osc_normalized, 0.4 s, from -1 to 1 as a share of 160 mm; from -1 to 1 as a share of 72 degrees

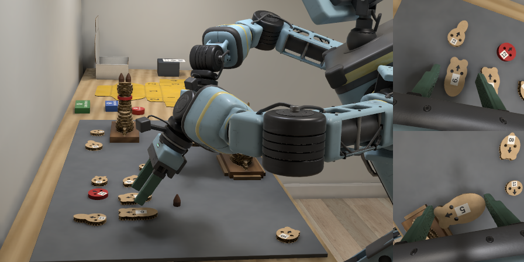R 515 72 110, 0 30 -95, 100 2 1, 88. L 585 339 67, 50 22 -84, 40 -92 0, 64. Base. Camera 272 1290 515, 19 -94 -30, -98 -21 4

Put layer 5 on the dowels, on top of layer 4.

[-0.274, -0.076, 0.417, 0.009, 0.003, 0.429, -0.44, 0.000, 0.000, 0.000, 0.000, 0.000, 0.000, -0.16, 0.000, 0.000, 0.000]
